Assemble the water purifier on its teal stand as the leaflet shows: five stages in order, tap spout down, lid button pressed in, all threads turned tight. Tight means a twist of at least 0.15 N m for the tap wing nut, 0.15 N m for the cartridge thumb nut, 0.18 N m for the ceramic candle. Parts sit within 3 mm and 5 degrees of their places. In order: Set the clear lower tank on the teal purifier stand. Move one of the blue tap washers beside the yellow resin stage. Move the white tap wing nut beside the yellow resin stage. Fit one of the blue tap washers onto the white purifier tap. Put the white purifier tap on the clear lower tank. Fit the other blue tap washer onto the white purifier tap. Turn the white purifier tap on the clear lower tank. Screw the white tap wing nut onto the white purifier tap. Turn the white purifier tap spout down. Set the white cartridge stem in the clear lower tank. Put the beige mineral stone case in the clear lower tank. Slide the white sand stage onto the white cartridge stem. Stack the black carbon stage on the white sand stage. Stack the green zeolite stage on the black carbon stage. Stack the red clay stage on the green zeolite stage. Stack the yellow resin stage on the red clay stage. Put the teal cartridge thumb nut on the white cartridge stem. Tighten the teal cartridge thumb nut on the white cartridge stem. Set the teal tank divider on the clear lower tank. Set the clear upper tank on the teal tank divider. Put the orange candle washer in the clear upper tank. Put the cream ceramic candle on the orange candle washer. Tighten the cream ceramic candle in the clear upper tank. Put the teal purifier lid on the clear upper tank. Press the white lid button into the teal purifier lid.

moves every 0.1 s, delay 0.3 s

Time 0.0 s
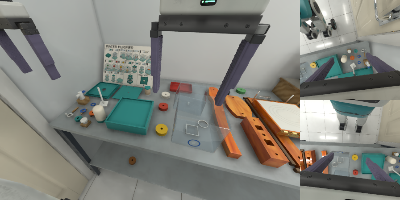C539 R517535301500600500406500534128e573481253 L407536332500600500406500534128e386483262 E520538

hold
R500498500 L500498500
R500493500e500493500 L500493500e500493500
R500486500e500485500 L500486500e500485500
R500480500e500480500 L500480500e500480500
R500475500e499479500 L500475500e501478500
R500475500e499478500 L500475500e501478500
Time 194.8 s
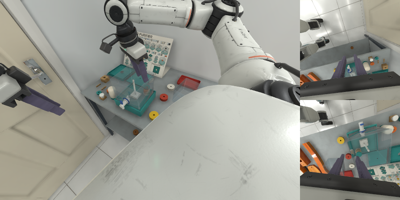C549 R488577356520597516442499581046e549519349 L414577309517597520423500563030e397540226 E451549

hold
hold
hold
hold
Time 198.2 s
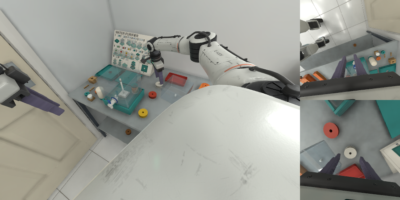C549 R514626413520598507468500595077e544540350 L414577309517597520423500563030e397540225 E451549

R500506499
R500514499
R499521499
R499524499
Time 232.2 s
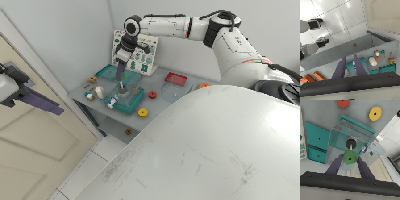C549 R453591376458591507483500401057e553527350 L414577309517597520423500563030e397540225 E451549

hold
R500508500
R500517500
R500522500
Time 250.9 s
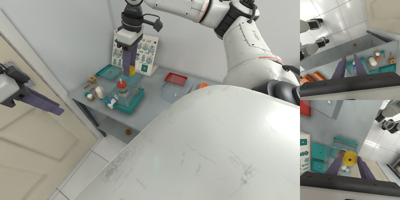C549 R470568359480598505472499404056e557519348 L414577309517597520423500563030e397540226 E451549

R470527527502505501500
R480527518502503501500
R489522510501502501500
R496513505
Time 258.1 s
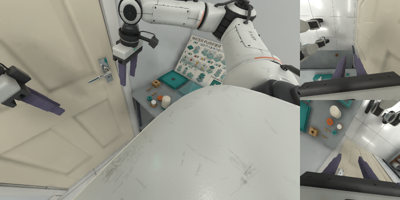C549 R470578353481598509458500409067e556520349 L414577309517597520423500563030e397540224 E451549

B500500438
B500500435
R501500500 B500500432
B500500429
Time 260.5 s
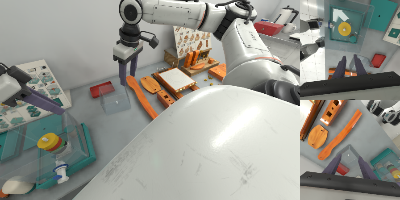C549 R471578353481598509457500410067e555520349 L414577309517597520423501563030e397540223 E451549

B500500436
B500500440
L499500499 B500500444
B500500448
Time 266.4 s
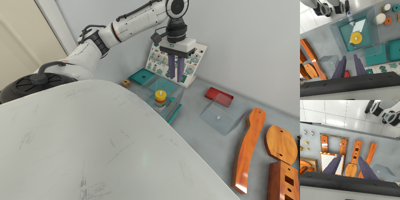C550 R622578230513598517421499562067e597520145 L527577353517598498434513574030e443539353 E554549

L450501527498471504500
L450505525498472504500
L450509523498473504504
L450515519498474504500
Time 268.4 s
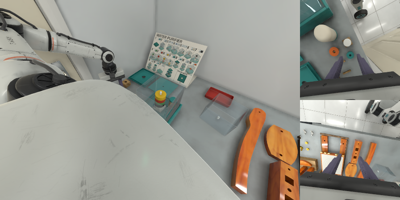C550 R622577230513598517421500562067e597520145 L444627375500600500415500447055e400521328 E554549

L500506500
L499512500
L499518501
L499521501
L500519500
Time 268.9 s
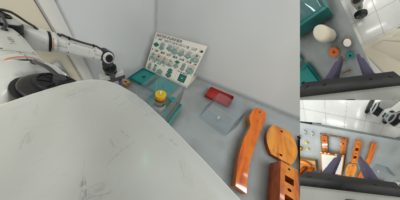C550 R622577230513598517421500561067e597520145 L444628375500600500415500447055e401521328 E554549

L500513500
L500506500
hold
L500500500
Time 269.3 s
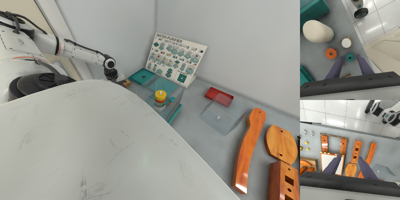C550 R622577230513598517421500561067e597520145 L444637375500600499415500447055e403523331 E554549

L500500500500500501460
L500500500500500501460
L500500500500500500460
L500500500500500500460
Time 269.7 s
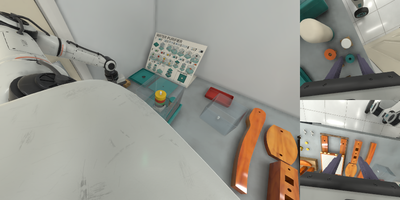C550 R622577230513598517421500561067e597520145 L444638375500600500415500447055e404524332 E554549

L500500500500500500466
hold
hold
hold
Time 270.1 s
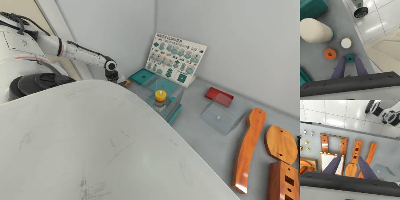C550 R622577230513598517421500562067e597520145 L444638375500600500415500447033e404524332 E554549

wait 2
L500491500
L501480500
L505469502500502500500e491494490
L510461504500504500500e492496491
L518458508500508500500e497500497
L526460511499511500500
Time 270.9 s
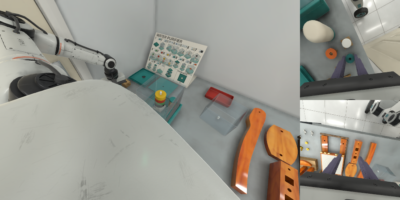C550 R622577230513598517421500562067e597520145 L444636375500600500415500447033e403523330 E554549

L531461513499513500500
L531461513500513500500
L530461513500513500500
L531461513500513500500
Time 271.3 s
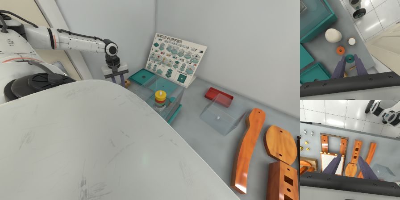C550 R622578230513598517421500562067e597520145 L451617378500600500410500457033e401523329 E554549

L531462512500513500500
L532462510500514500500
L535463506500516500500
L537466500500518500500
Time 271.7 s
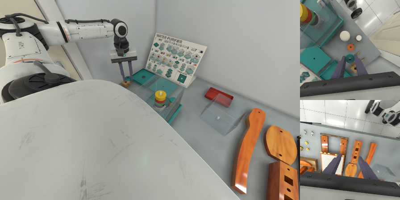C550 R622578230513598517421500562067e597520145 L463602383500600500404500473033e407528336 E554549

L539472492500520500500
L541478483500521500500
L540487474501522500500e524503511
L537495467500522500500
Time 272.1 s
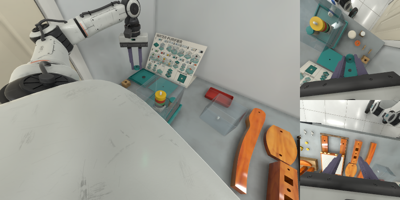C550 R622578230513598517421500562067e597520145 L480583386500600499400500500033e420534345 E554549

L534501462499521500500
L531506459499519500500
L529509459500518499500
L526509462499517499500
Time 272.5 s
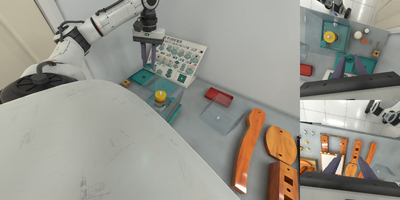C550 R622578230513598517421500562067e597520145 L497577376500600501405500533033e432536350 E554549

L521507469499514500500
L515505477499510500500
L508503488499505500500
hold
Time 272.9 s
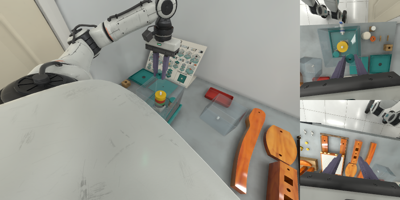C550 R622578230513598517421500562067e597520145 L510580359500600501418500558033e440539352 E554549

L500500500
hold
hold
hold
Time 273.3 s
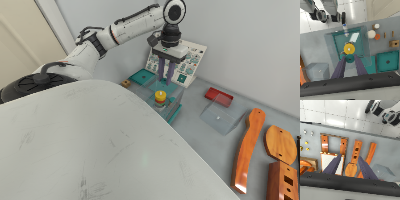C550 R622578230513598517421500562067e597520145 L514582352500600500424500565033e444540353 E554549

L496507495501501500500
L492515491
L492523490
L494526492
L497522496
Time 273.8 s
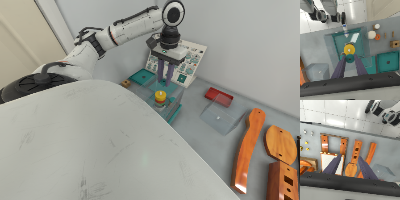C550 R622578230513598517421500561067e597520145 L513584351500600501425499566033e443540353 E554549

L499515498
L499511500
L500509500
L500505500
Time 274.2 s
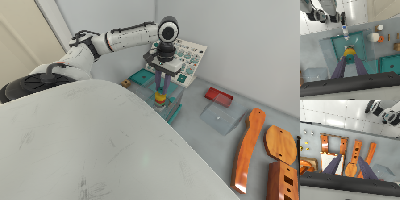C550 R622578230513598517421500561067e597520145 L511593348500600500425499566033e438542351 E554549

hold
hold
hold
hold
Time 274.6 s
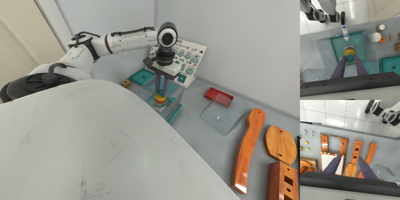C550 R622578230513598517421500562067e597520145 L511596348500600500425499566033e437543351 E554549

L501500500
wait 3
L500501499500506499500
L500501499500512499500e499495500
L500502499500520500500
L500502499500527500500
L500502499500530500500
L500502499500532500500
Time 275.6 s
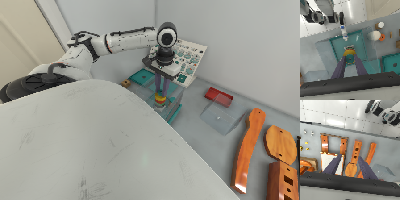C550 R622578230513598517421500561067e597521145 L511596348500600501429500570033e437542351 E554549

L500502499499539500500
L500502500499545500500
L500502499500550500500
L500502499500554500500
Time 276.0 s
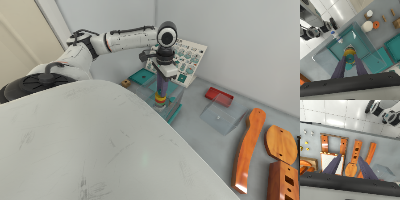C550 R622577230513598517421500561067e597520145 L511596348500600501467499594033e437541351 E554549

L500502499499555500500
L500502499499555500500
L500502499499556500500
L500502499499556500500e499497500
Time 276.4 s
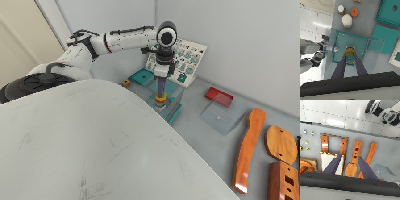C550 R622577230513598517421500561067e597520145 L511596348501600501539499592033e436541351 E554549

L500502499499555500500
L500502499499555500500
L500502499499555500500
L500502499499555500500
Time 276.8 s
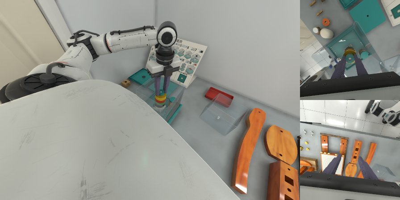C550 R622577230513598517421500561067e597520145 L511596348501600500594500533033e436541351 E554549

L500502499499555500500
L500502499499554500500
L500502500499548500500
L500502500499540500500
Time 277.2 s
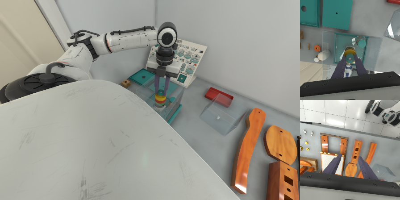C550 R622578230513598517421500562067e597520145 L511596348500600500592500462033e437542351 E554549

L500502499500529500500
L500502499500519500500
L500501500499510500500
hold
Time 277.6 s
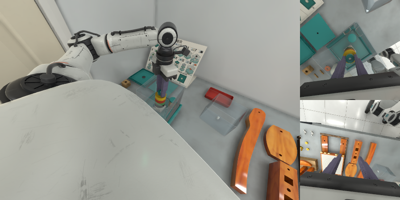C550 R622578230513598517421500562067e597520145 L511596348500600499541499409033e437542351 E554549

hold
L500502499500500500514
hold
hold
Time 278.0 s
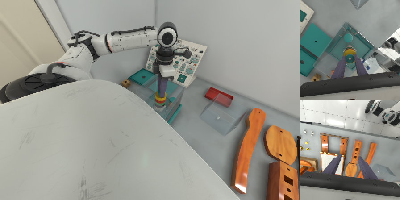C550 R622578230513598517421500562067e597520145 L511596348500600499518499402033e437542351 E554549

L500501500
L500499500500499500500
L500498500500493500500
L501498501500484500500e502495501
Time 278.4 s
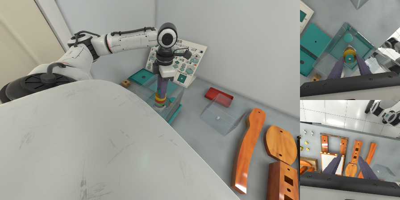C550 R622578230513598517421500562067e597520145 L511597348500600499518499402047e437542351 E554549

L501498501500473500500
L500498500500462500500
L500499500500453500500
L500500500500446501500
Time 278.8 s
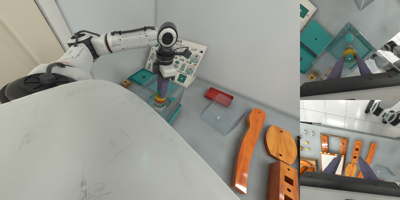C550 R622577230513598517421500562067e597520145 L511596348500600499529499404047e437541351 E554549

L500500500500443501500
L500500500500443500500
L500500500500443500500
L500500500500442500500
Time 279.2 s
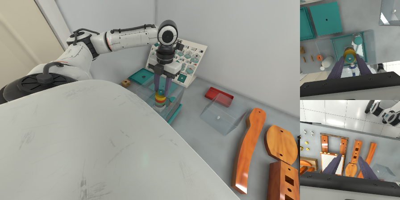C550 R622577230513598517421500561067e597520145 L511595348500600499583500445047e437541351 E554549

L500500500500442500500
L500500500500442501500
L500500500500442501500e499498500
L500500500500443500500
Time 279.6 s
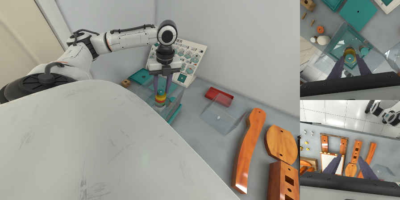C550 R622577230513598517421500561067e597520145 L511595348501600499596500528047e437541351 E554549

L500501500500443500500
L500501500500442501500
L500500500500442501500
L500500500500442500500
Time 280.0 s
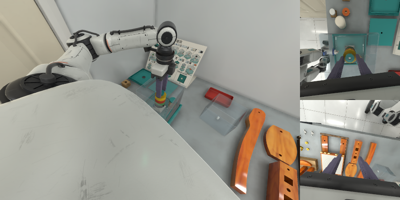C550 R622578230513598517421500562067e597520145 L511596348501600500540500592047e436542351 E554549

L500500500500443500500
L500500500500443500500e501499500
L500500500500442500500
L500500500500442500500
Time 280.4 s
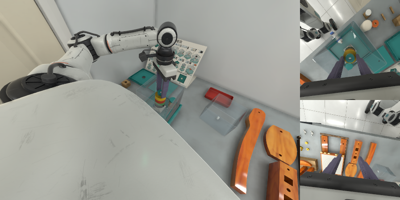C550 R622578230513598517421500562067e597520145 L511596348500600500465500594047e437542351 E554549

L500500500500443500500
L500500500500443500500
L500500500500442500500e502497501
L500500500500443500500
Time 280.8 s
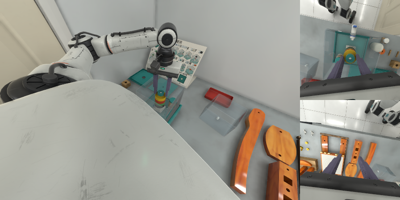C550 R622579230513598517421500562067e597520145 L511597348500600501403500523047e437543351 E554549

L500499500500449500500
L500500500500457500500
L500500500500468500500
L500500500500479500491
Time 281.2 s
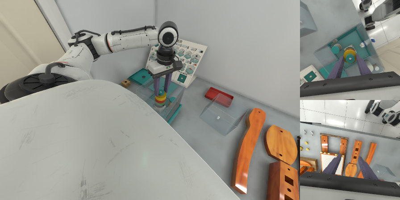C550 R622577230513598517421500562067e597520145 L511596348499600500419500441047e437541351 E554549

L500500500500490500500
hold
hold
L500500500500500500491
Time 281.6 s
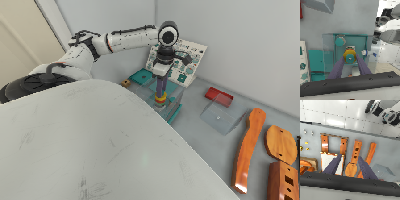C550 R622577230513598517421500561067e597520145 L511596348499600500458500409047e438542351 E554549

hold
L500500500500501500500
L499501500500507500500
L499501499500514500491
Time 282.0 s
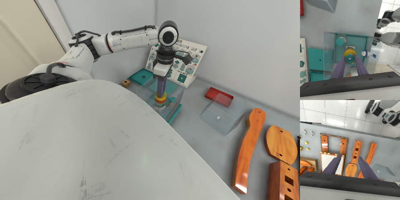C550 R622577230513598517421500561067e597520145 L511596348499600500460500408035e438542351 E554549

L499501499500525500500
L500501500500537500500
L500501500500547500500
L500501500500554500500
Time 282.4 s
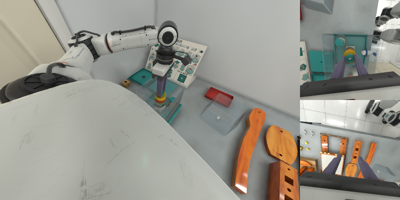C550 R622577230513598517421500561067e597520145 L511596348500600500451500413034e437542351 E554549

L500501500500557500500
L500501500500558500500e501496500
L500501500500558500500
L500501500500558500500
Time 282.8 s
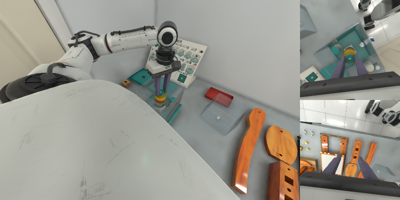C550 R622577230513598517421500561067e597520145 L511596348500600501412500453034e437542351 E554549

L501501500500558500500
L501501500500558500500
L501501500500558500500
L501501500500558500500
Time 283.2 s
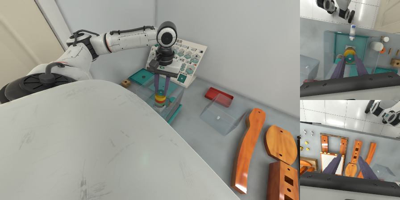C550 R622578230513598517421500561067e597520145 L511596348500600501412500547034e436541351 E554549

L501501500499558500500
L501501499499558500500
L501501499500558500500e498498500
L501501499500558500500
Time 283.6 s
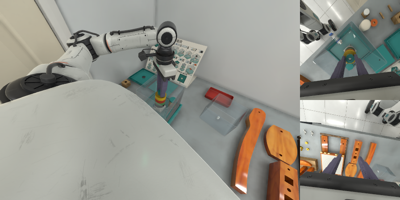C550 R622578230513598517421500561067e597520145 L511596348501600501480500598034e436542351 E554549

L501501499499558500500
L500501499499558500500
L500501499499558500500
L500501499499558500500
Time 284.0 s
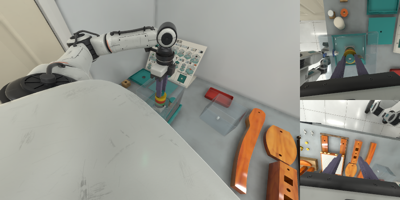C550 R622578230513598517421500562067e597520145 L511596348500600500563500578034e437542351 E554549

L500501499499558500500
L500501499499557500500e498498500
L500501499499551500500
L500501499499543500500
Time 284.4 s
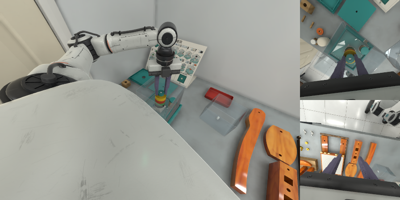C550 R622578230513598517421500562067e597520145 L511596348500600500600500502034e437542351 E554549

L500501499500532500500
L500501499500521500500
L500501500499511500500
hold
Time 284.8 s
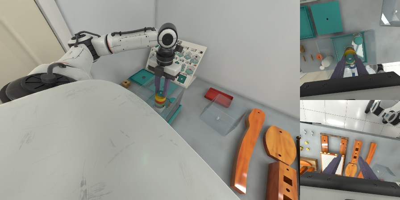C550 R622579230513598517421500562067e597521145 L511597348500600499573500432034e437542351 E554549

hold
hold
L500501499500499500512
hold
